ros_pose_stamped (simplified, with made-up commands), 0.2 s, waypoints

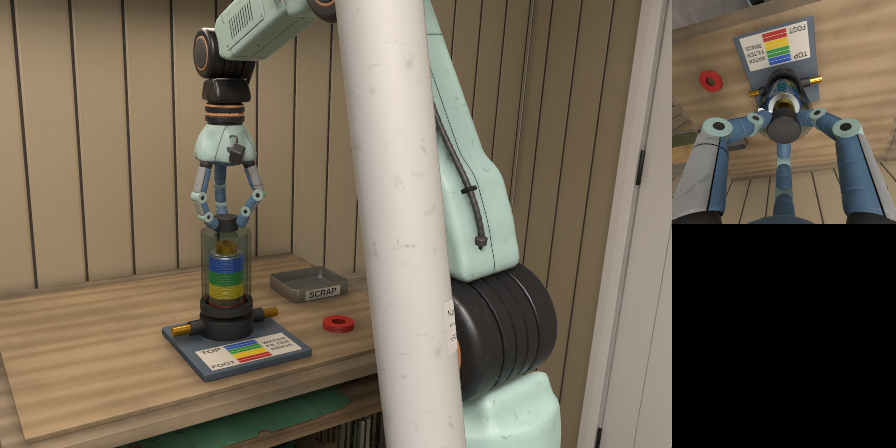R 441 -166 1036, 0 -1 -100, 91 41 0, 33, tips 0 -24 146, 21 13 146, -22 12 146. Base. Camera -232 549 1275, 53 -81 -24, -83 -55 4
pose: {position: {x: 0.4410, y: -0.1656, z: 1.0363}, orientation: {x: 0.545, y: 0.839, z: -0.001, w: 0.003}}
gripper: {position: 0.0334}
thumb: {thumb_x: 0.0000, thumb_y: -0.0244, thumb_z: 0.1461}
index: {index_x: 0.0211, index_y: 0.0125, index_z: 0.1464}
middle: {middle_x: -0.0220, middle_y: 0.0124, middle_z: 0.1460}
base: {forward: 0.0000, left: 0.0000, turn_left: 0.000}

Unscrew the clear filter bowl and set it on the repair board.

pose: {position: {x: 0.4409, y: -0.1654, z: 1.0365}, orientation: {x: 0.334, y: 0.943, z: -0.001, w: 0.004}}
gripper: {position: 0.0193}
thumb: {thumb_x: 0.0000, thumb_y: -0.0084, thumb_z: 0.1381}
index: {index_x: 0.0001, index_y: -0.0005, index_z: 0.1344}
middle: {middle_x: -0.0010, middle_y: 0.0014, middle_z: 0.1350}
base: {forward: -0.0004, left: 0.0001, turn_left: 0.000}
